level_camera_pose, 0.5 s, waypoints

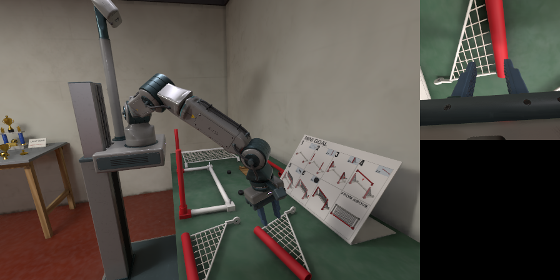R 171 380 505, 24 97 9, -91 26 -34, 39. Base. Camera 492, -1 24 97, 100 4 0
R543595376524597509409526466039 B500500500

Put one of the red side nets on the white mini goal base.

R542615377524597511412526459039
